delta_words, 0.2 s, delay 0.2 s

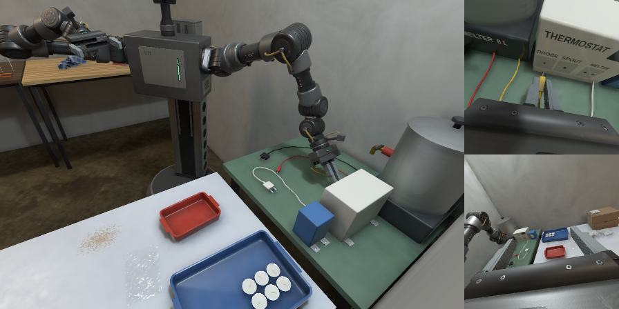R -412 175 794, 71 7 -70, -71 10 -70, 110. L 408 544 636, 41 67 -63, -84 0 -54, 12. Base. Camera 604, 3 58 81, 100 -5 0

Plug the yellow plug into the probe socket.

R right 0 L right 10 near 16 close 11 B500500500
